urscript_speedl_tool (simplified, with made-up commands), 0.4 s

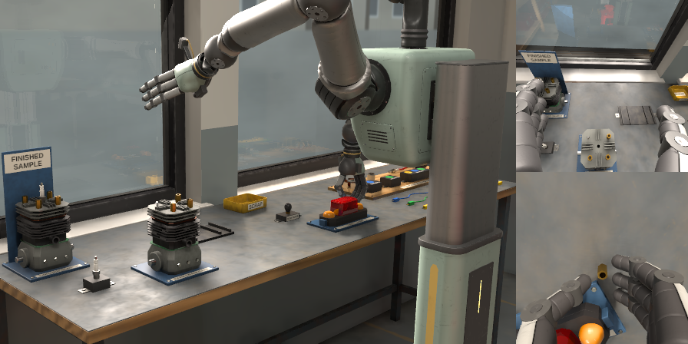R 333 615 2376, 0 100 1, 92 0 39, 24, tips 0 -22 145, 23 20 146, 0 20 147, -23 20 146. L -210 193 1741, -55 50 67, 77 0 64, 126, tips 0 76 145, 23 -74 147, 0 -74 147, -23 -74 147. Base. Camera 661, 0 22 98, 100 -1 0

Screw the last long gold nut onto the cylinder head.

right: speedl(in_tool([-0.004, 0.005, 0.049, 0.00, 0.00, 0.02]), a=5)
right: rq_move(218)
right: set_thumb([0.000, 0.006, 0.001])
right: set_index([0.000, -0.003, 0.000])
right: set_middle([0.000, -0.004, 0.001])
right: set_ring([0.000, -0.006, 0.000])
left: speedl(in_tool([0.000, 0.000, 0.000, 0.00, 0.00, 0.00]), a=5)
left: rq_move(0)
left: set_thumb([0.000, 0.000, 0.000])
left: set_index([0.000, 0.000, 0.000])
left: set_middle([0.000, 0.000, 0.000])
left: set_ring([0.000, 0.000, 0.000])
set_base([0.000, 0.000, 0.000])
